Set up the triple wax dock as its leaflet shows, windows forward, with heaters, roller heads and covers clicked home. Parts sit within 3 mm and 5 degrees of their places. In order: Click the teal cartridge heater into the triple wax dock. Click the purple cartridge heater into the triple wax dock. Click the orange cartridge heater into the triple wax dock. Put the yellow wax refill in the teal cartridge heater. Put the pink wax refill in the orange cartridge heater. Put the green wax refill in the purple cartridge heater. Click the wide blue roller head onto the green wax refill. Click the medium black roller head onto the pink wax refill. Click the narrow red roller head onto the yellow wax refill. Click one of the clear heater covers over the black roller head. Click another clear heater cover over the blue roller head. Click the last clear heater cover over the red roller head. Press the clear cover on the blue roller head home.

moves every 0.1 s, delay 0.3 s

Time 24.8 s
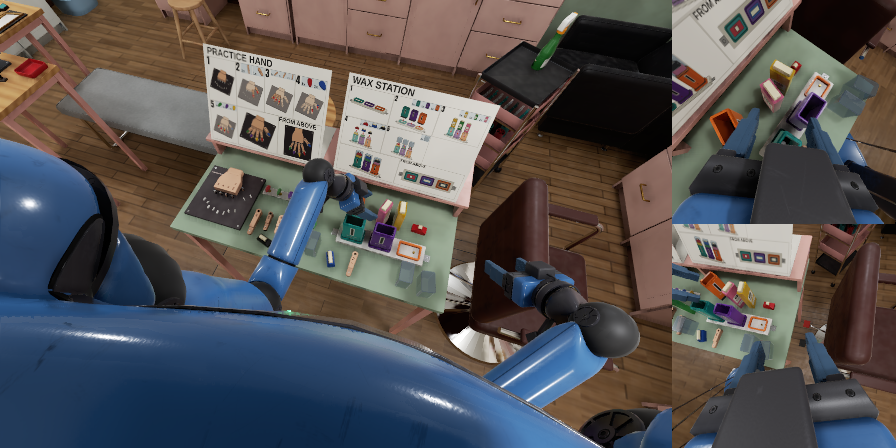C563 R592653301495574567600500508059e543651218 L524683358561578512519500402067e459651277

L487514526502475498500
L494519519502481499500
L500521512501488500500
L502514506501494500500
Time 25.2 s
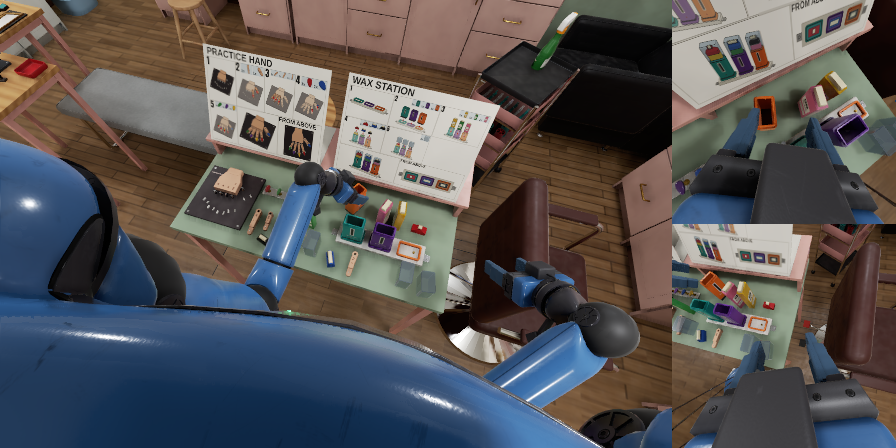C563 R592653301495574567600500508059e543651218 L516686372553576537558499418067e458651276

hold
hold
hold
L503513503
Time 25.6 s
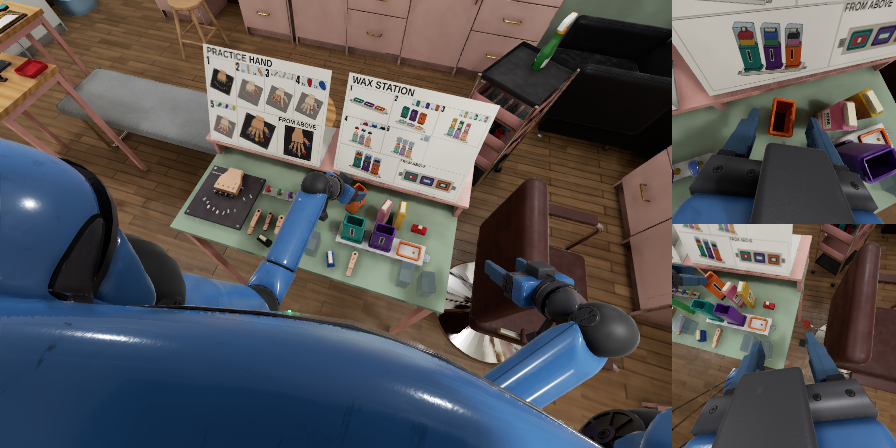C563 R592653301495574567600500508059e543651218 L514694378546575548573500432067e458651275

L507526507
L508529508499500500500
L507525507499500501460
L504515504500500501460
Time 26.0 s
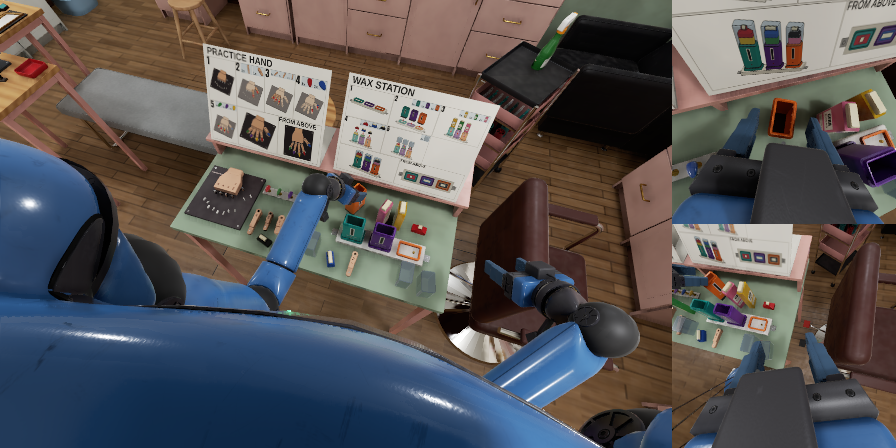C563 R592653301495574567600500508059e543651218 L515696379545575549573500432067e459651276

L501504501500500500460
hold
L500499499500500500460
L500499500500500500490
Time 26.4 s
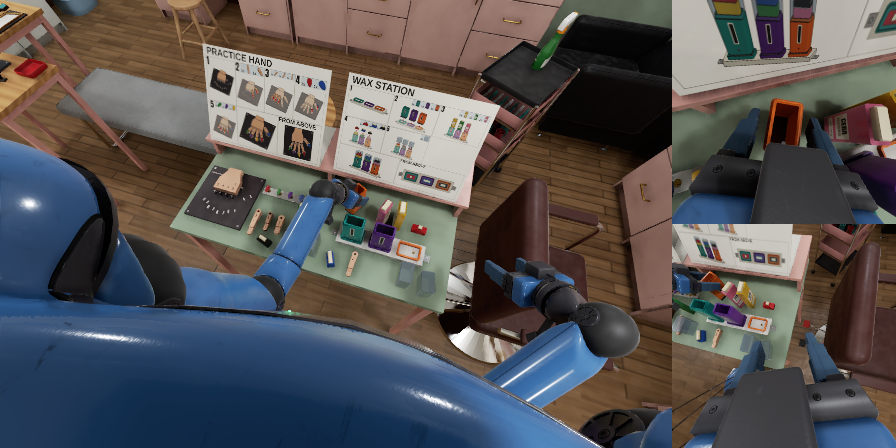C563 R592653301495575566600500508059e543651218 L518707382545575548573500432067e461650280

L500497500500500500490
L500485500500500500490
L501470499
L503456497
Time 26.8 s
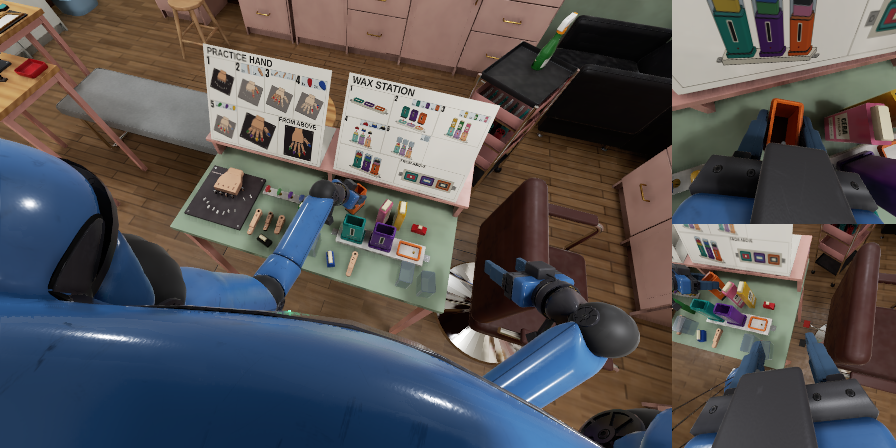C563 R592653301495574567600500508059e543651218 L518707382545575548573500432045e461650281

L506449493501501500500
L515449485501506500500
L524454477500513499500
L533464469500519499500
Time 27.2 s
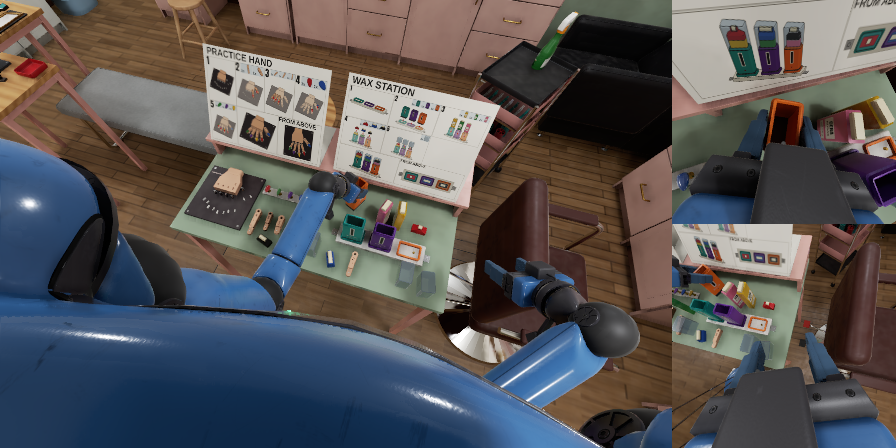C563 R592653301495575567600500508059e543651218 L518695381545576548573500432045e461650279

L538473464500524500500
L539481461500526500500
L538487460500527500500
L537491460499527499500
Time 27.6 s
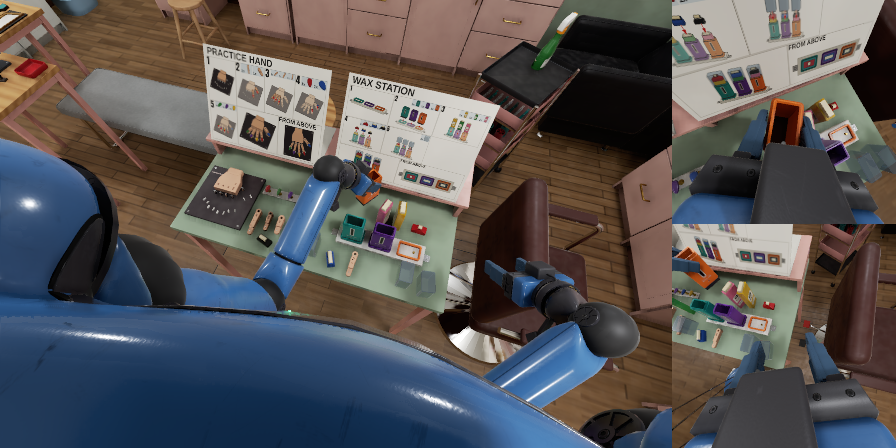C563 R592653301495574567600500508059e543651218 L528675371553575540560500420045e462650279

L536496461499526499500
L533503464500526500500
L530509466500526500500
L525522470500526500500
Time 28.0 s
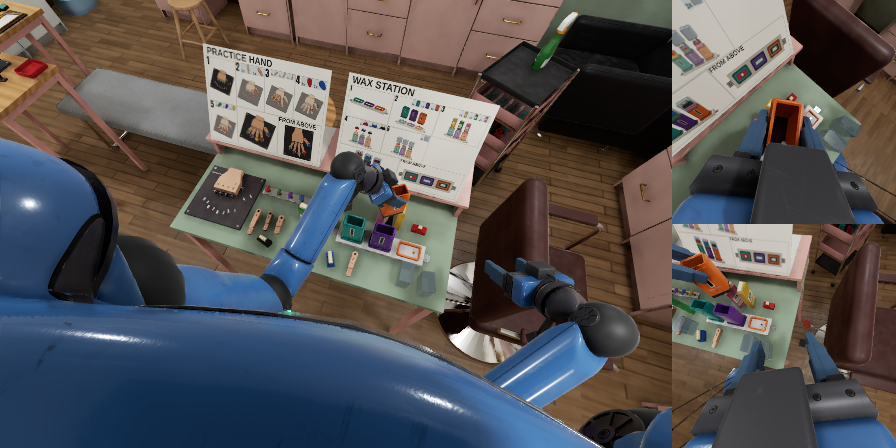C563 R592653301495574567600500508059e543651218 L545669354564575516524500403045e466649281

L520535476500524500500
L512545485499516499500
L505548493500507499500
L501542497
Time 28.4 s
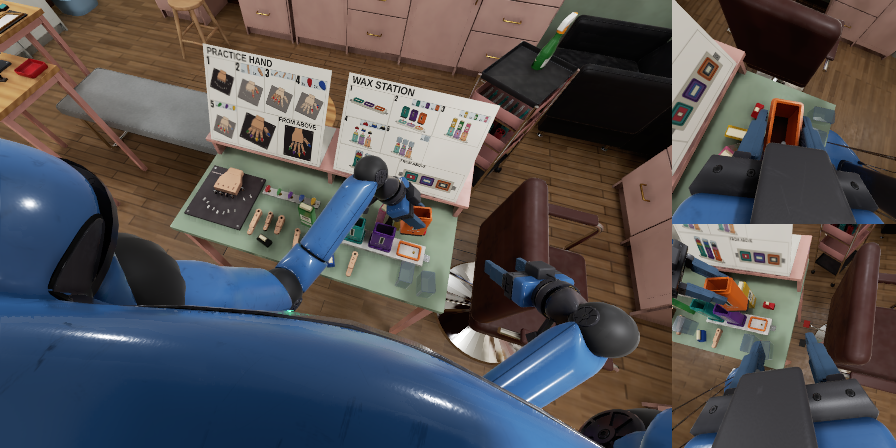C563 R592653301495574567600500508059e543651218 L558674339565576490485500401045e471647284

L499531499
L499516500
hold
L500500500
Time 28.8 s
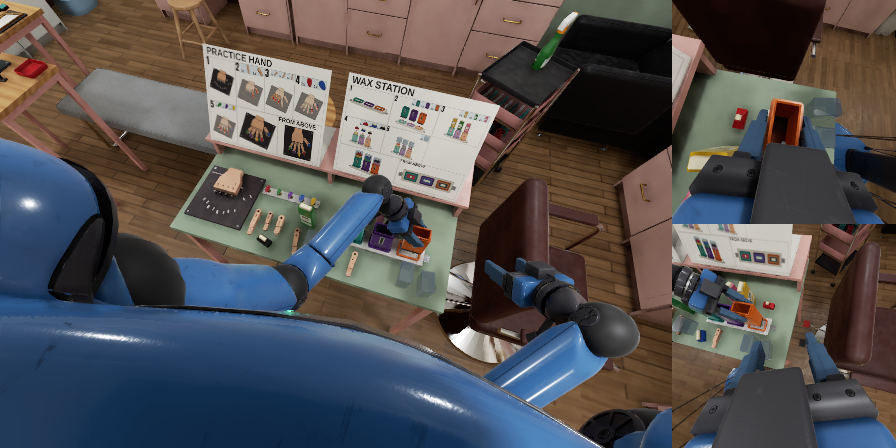C563 R592653301495575566600500508059e543651218 L562694335563575480470500405045e473647285

hold
hold
L499503500
L499506500
L500508501
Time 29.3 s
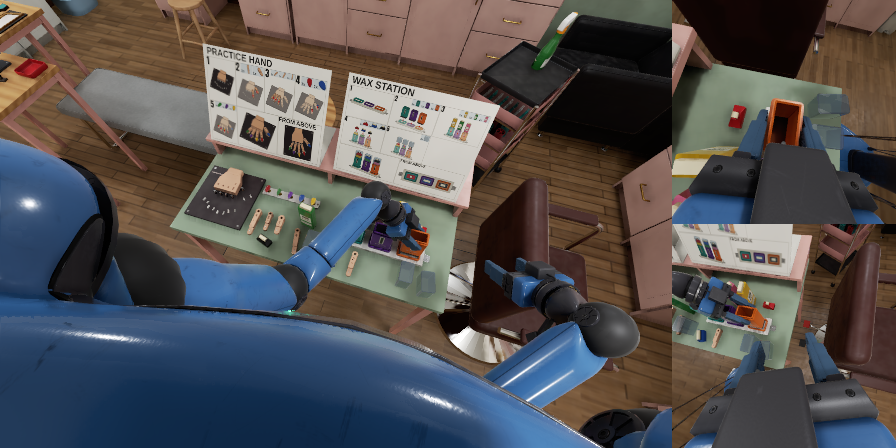C563 R592653301495574567600500508059e543651218 L562698335563575480470500405045e473647286

L500509501
L500509500
L500509500
L499510499
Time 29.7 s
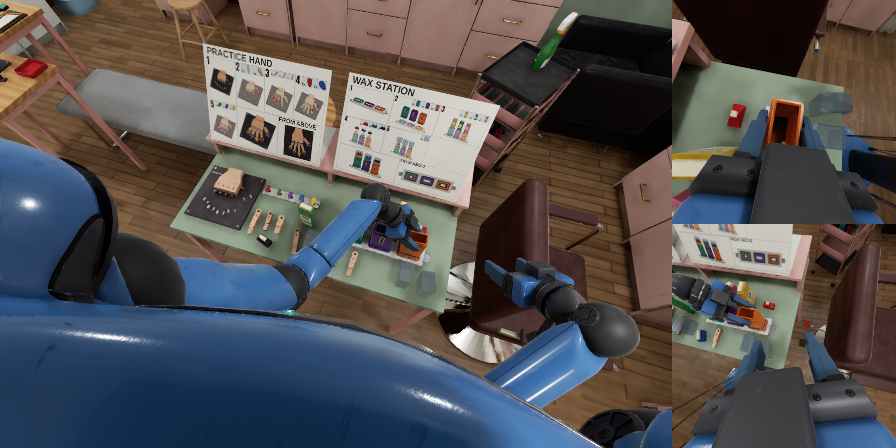C563 R592653301495574567600500508059e543651218 L562701335563575480470500405045e474646286

L499514499
hold
L499513499500500501500
L500508499
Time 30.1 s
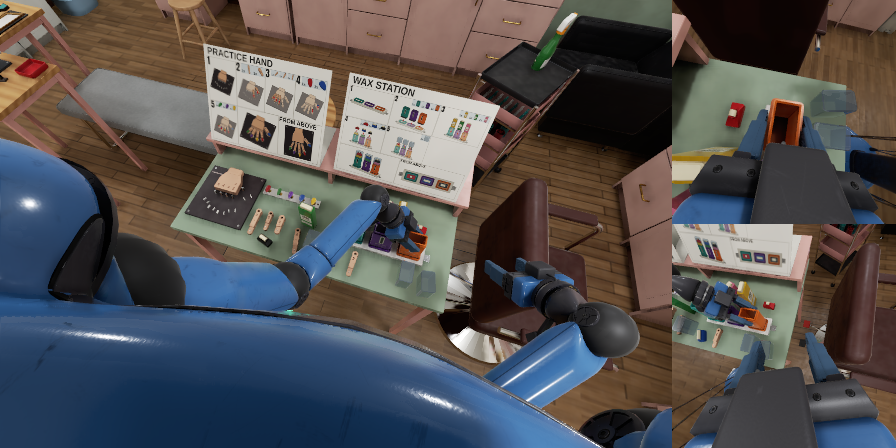C563 R593653302495574567600499508059e544651219 L562703336564575480470500405045e475646288

L500503499
L500501499
hold
hold
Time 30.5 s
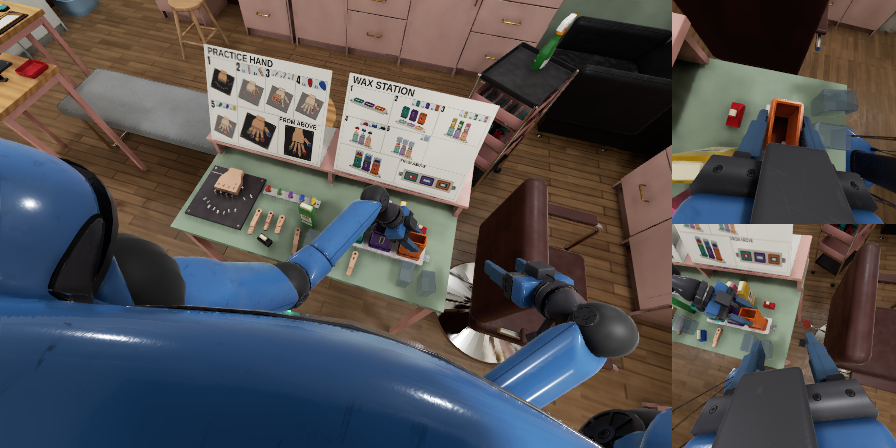C563 R593653302495574567600500508059e543651219 L562703336563575481470501405045e475646288

hold
L500501499500501500514
hold
hold
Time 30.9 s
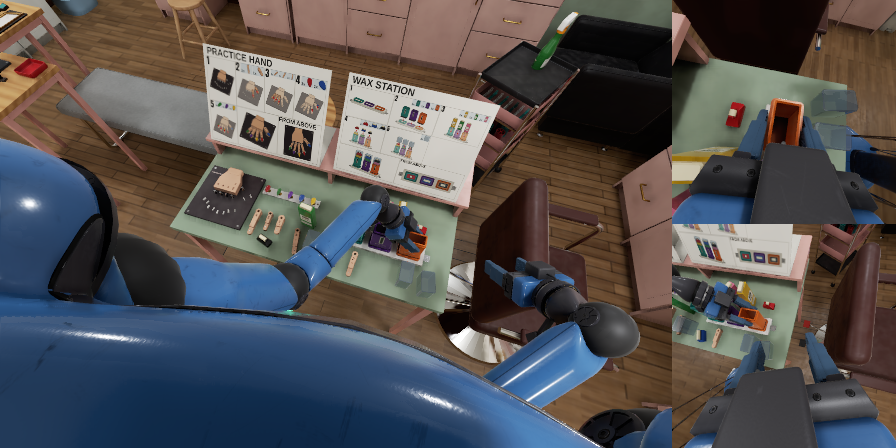C563 R592653301495574567600500508059e543651218 L562703335563575481470501405045e474646286

hold
L500500500
L500500500500500500500
L499497500
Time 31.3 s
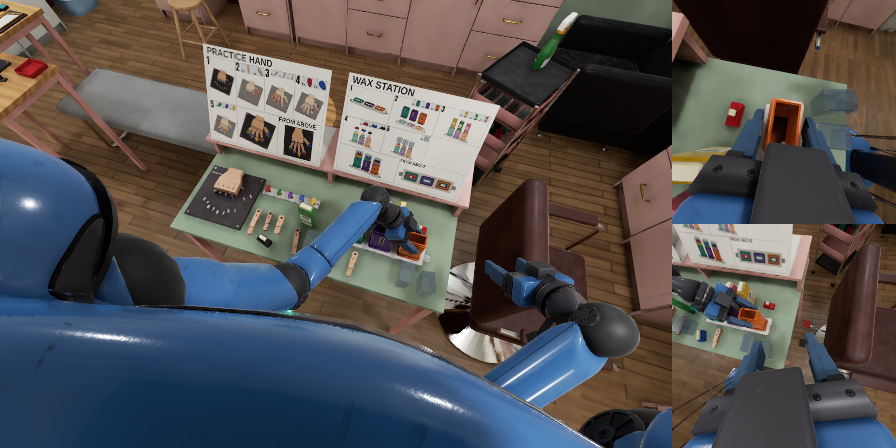C563 R592653301495574567600500508059e543651218 L562703335563575480470500405059e474646286

L493483502
L487469507499499500517
L482465520499498498500
L480468534499497496500
L481479548498496495500
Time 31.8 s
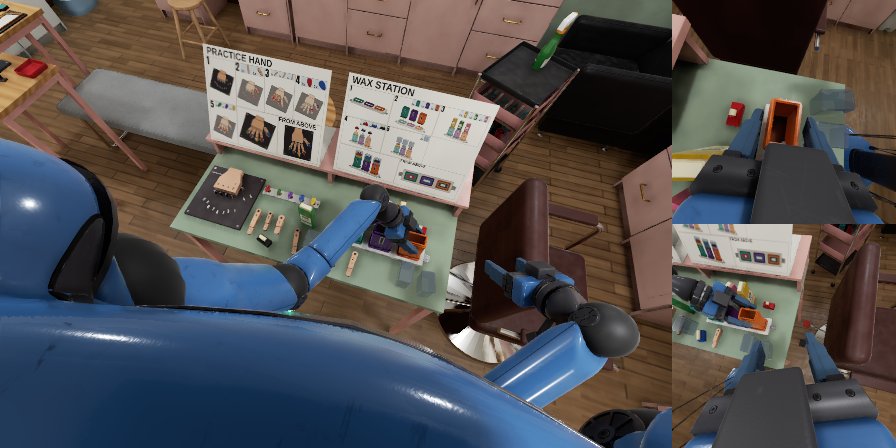C563 R592653301495574567600500508059e543651218 L561700336563575480470500405059e473647286

L484493554498496496500
L491504544499497496500
L497509528499497496500
L500507512
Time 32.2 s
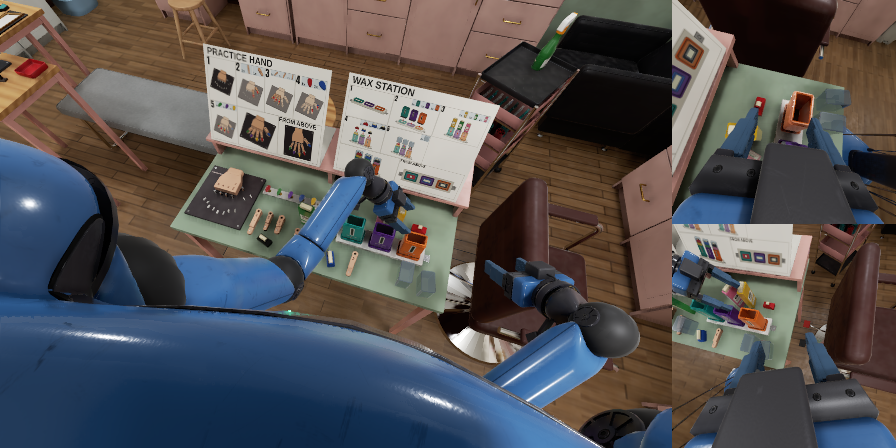C563 R593653301495574567600500508059e543651218 L552687350568571482474500403077e472645292

L500502502
hold
hold
L505510499
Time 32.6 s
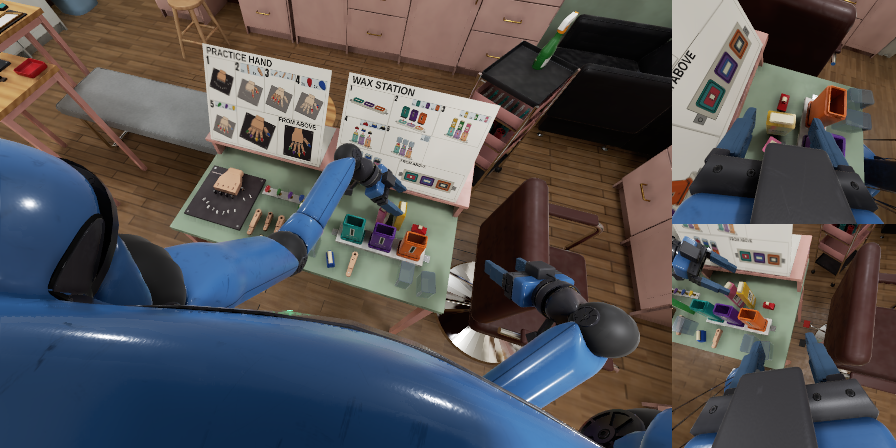C563 R592653301495575566600500508059e543651217 L550690363572568483478499402076e473640301

L510521498
L512523498501499500500
L510519498501499500460
L505511498500500500460
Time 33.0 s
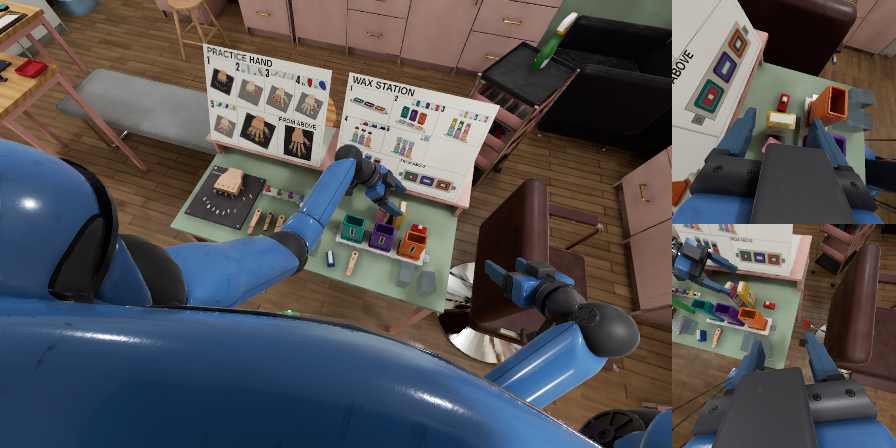C563 R592653301495574567600500508059e543651218 L551691363572568484478500402076e473640302

L501503499500500500460
hold
L500500500500500500460
L500500500500500500460
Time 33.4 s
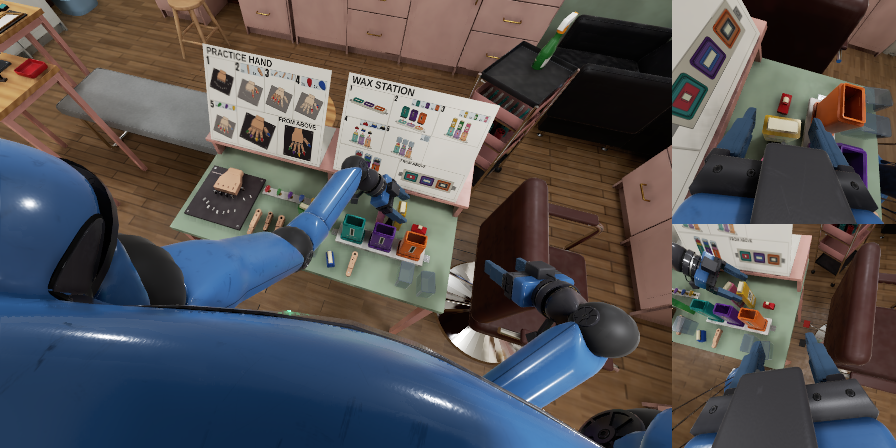C563 R592653301495575567600500508059e543651218 L555700362572568484479500402076e476638304

L500497500500500500490
L500485500500500500490
L500469501500499500490
L500455501500497500500
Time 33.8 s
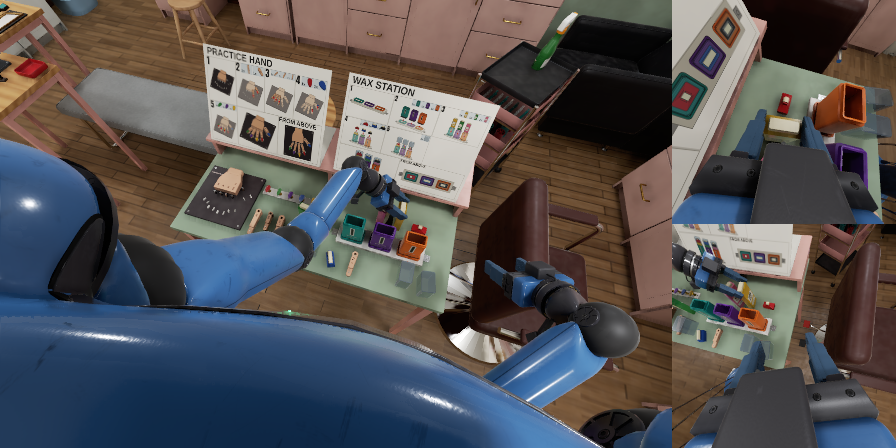C563 R593653301495574567600500508059e543651218 L555700362572568484479500402049e476638304

L500446500500495500500
L498441500500490500500
L496444500500484499500
L491456499500479499500
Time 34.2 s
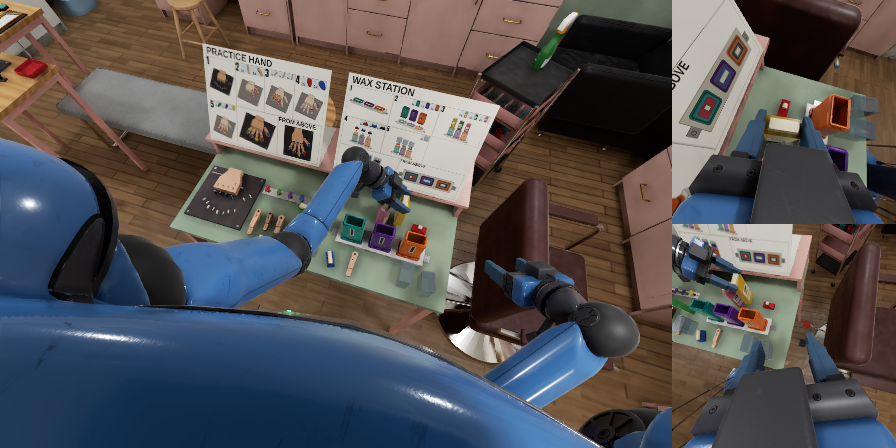C563 R592653301495575566600500508059e543651218 L555687363572568486481500402049e474640301

L484469497500476500500
L476482494500474499500
L471492492500474499500
L467499490500474500500
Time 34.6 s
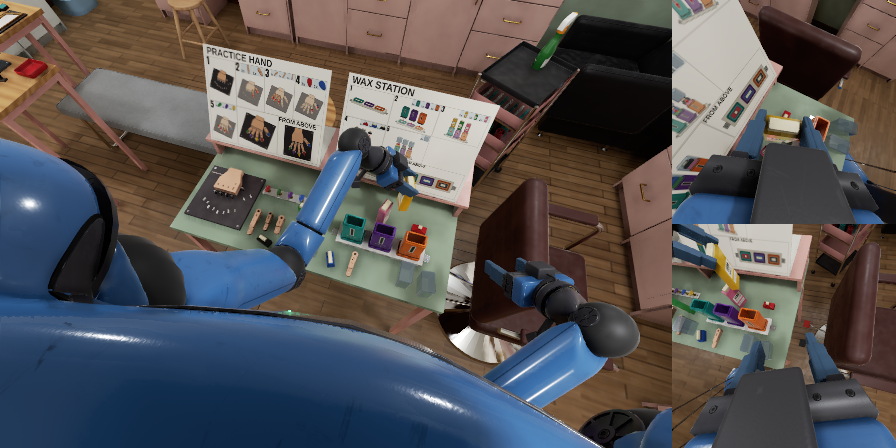C563 R592653301495574567600500508059e543651218 L552664363573568503504500400049e471644293

L465503490500474500500
L464505489500474500500
L464505489500474500500
L466506490500474500500
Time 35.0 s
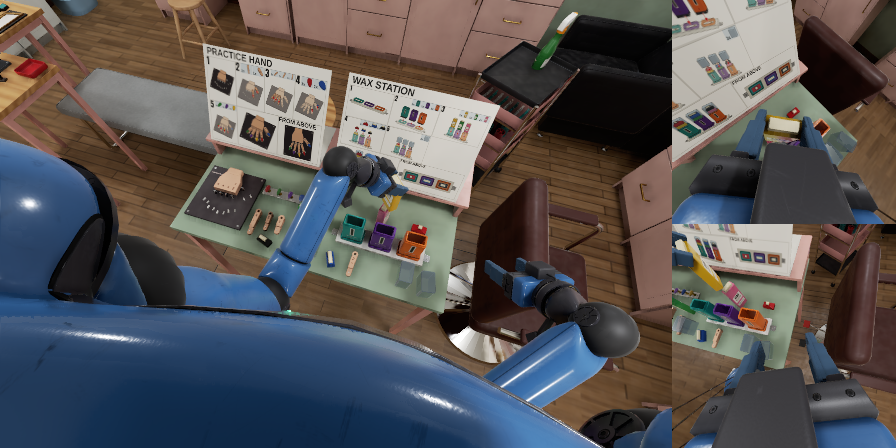C563 R592653301495574567600500508059e543651218 L540659359566568532543500410049e463650278

L469507491500474500500
L475507494500474500500
L481507496500476500500
L489508498500481500500
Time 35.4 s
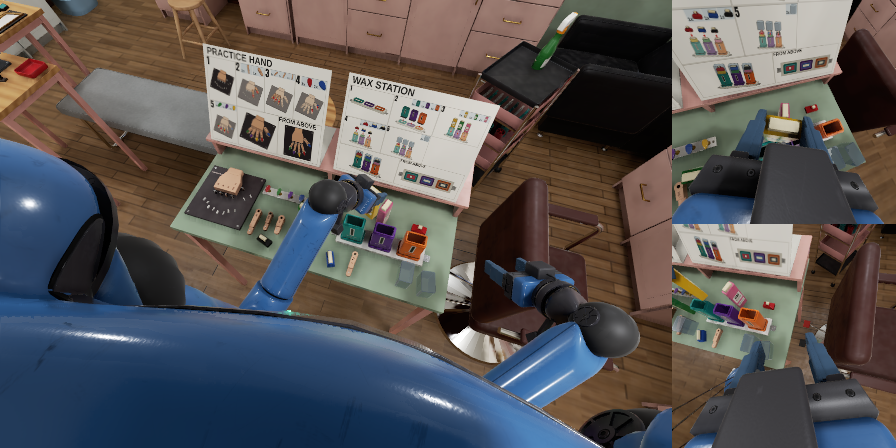C563 R592653301495574567600500508059e543651218 L524662355548568555575500434049e453652262

L495509500500487500500
L499506500500494500500
L500502500
L500500500500500500500
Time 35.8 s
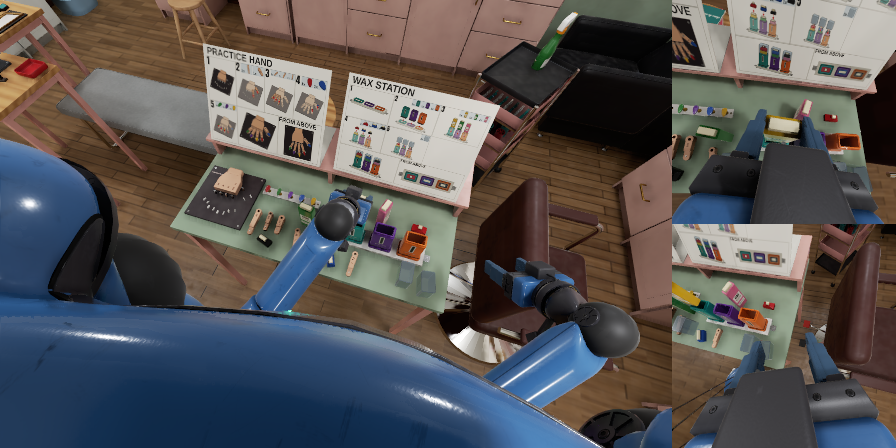C563 R592653301495574567600500508059e543651218 L515665353526568569594500465049e449652257

hold
hold
L500502499500500499500
L500505500
L500508500
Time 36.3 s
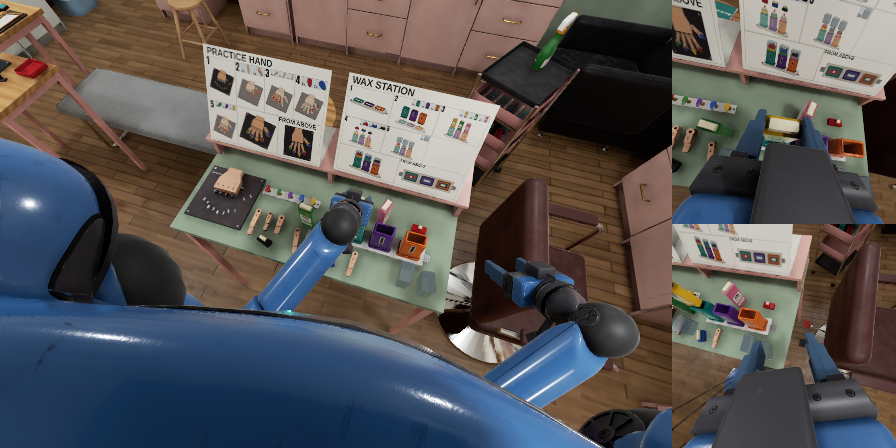C563 R592653301495574567600500508059e543651218 L515667353522568570595500470049e449652257

L500512499
L500519499
L499526500
L499531500
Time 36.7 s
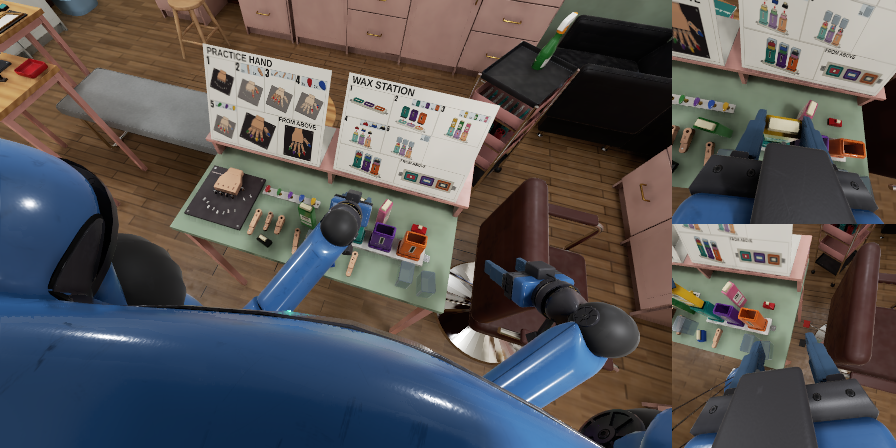C563 R592653301495574567600500508059e543651218 L515669353522568570595499470049e448652256

L500532499
L500528499
L500523499
L500517499
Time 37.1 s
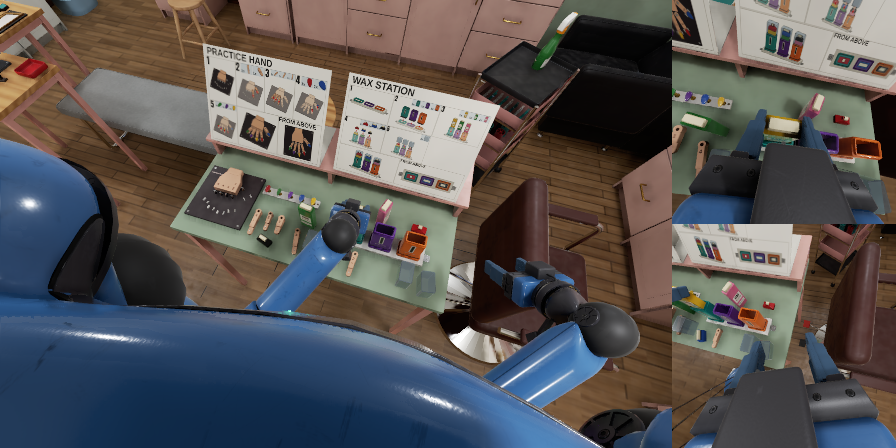C563 R592653301495574567600500508059e543651218 L515680353522568570595499470049e446652255

L500511499
hold
hold
L499501500
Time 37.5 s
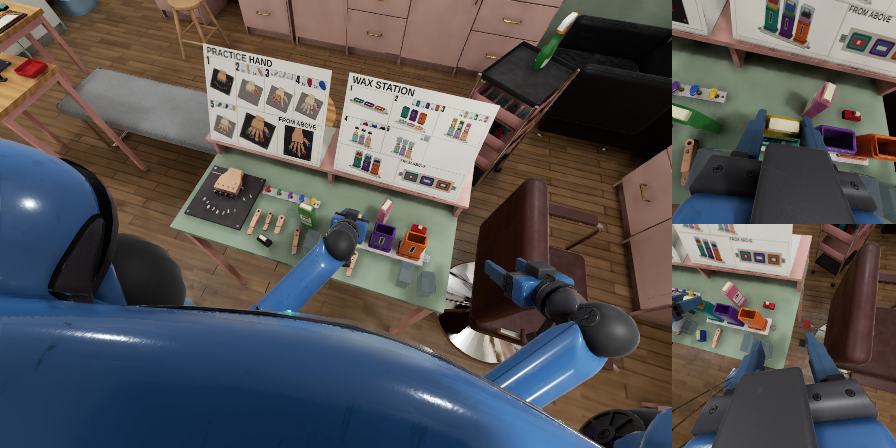C563 R592653301495574567600500508059e543651218 L515691353522568570595499470049e446652254

hold
L500501500500500500515
hold
hold
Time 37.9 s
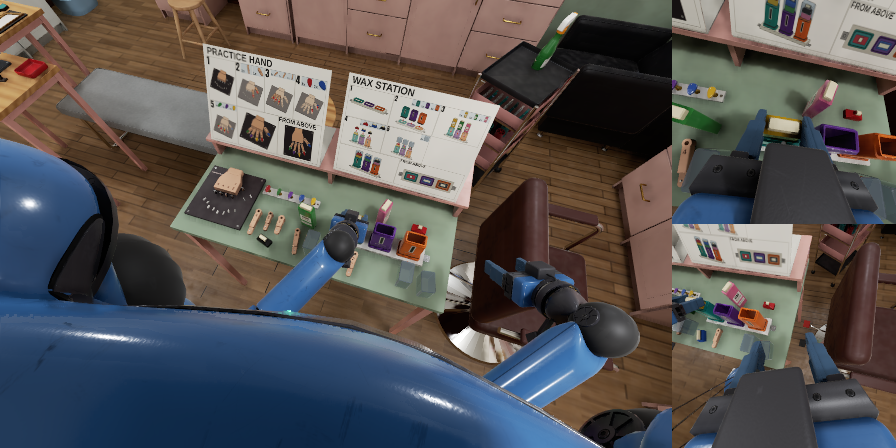C563 R592653301495574567600500508059e543651218 L515692353523567570595499470049e446652254

hold
hold
hold
L499497499
L498485494500501500500
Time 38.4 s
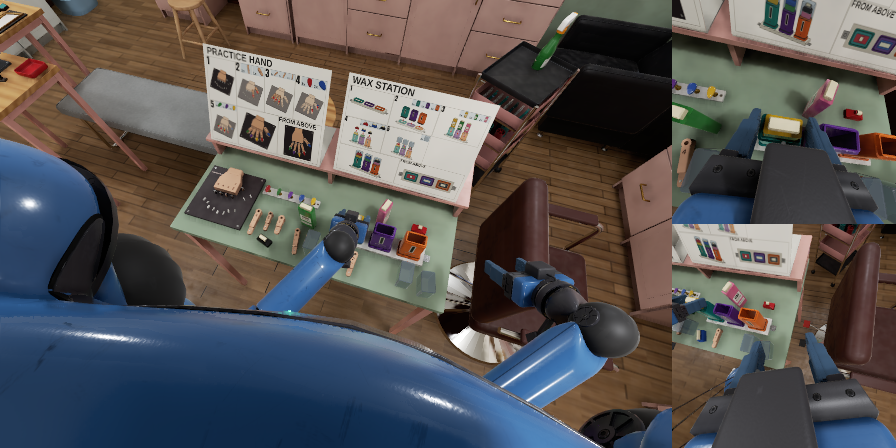C563 R592653301495574567600500508059e543651218 L515693353523568570595499470064e446652254

L500474490500503500500
L517475498499509501500
L535484511499514501488
L545499523499515501500
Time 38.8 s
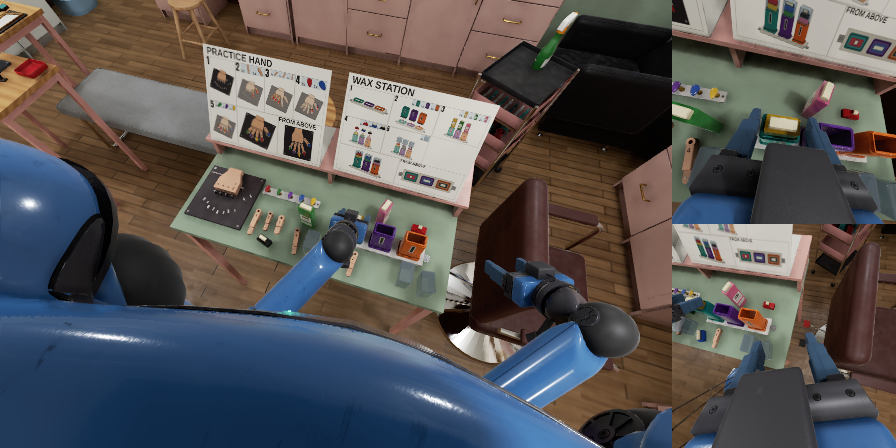C563 R592653301495574567600500508059e543651218 L514688351524567570595499469064e445652253

L545512528499514501500
L535517523500511500500
L522516516500508500500
L509510507500505500500
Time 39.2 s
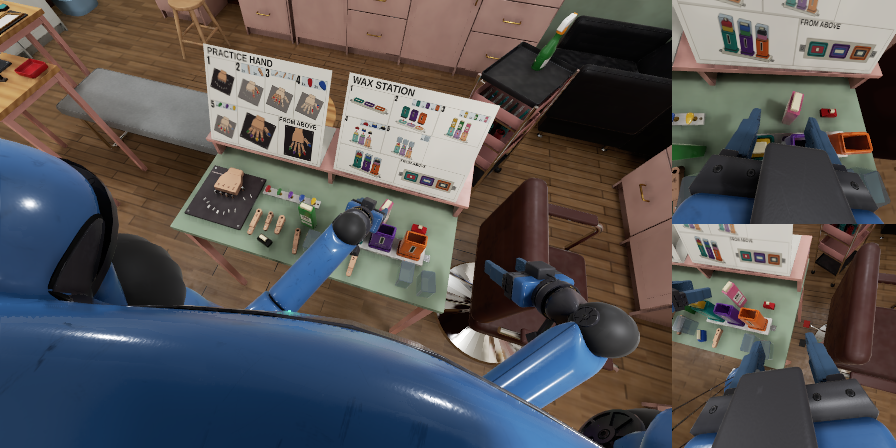C563 R593653301495574567600500508059e543651218 L530684357536569563587500451057e452652261

L502502501
hold
hold
L503511504
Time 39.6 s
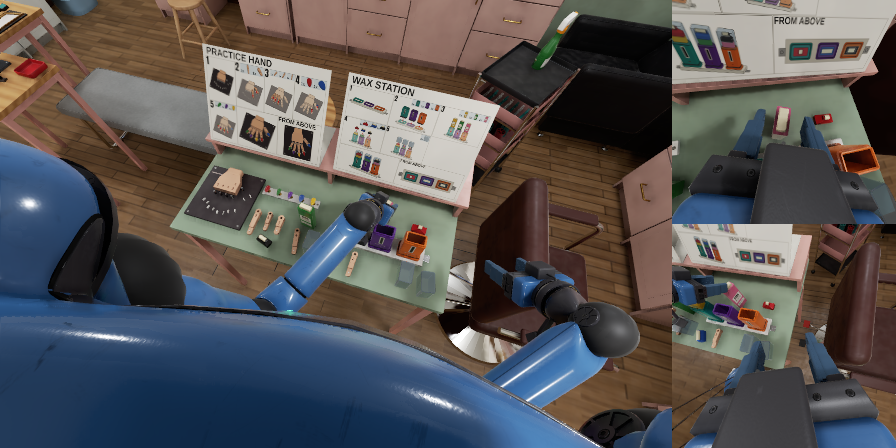C563 R592653301495575566600500508059e543651218 L538690363542569559581500442052e460652269

L506521508
L506523509
L505520508500500500460
L503511504500500500460
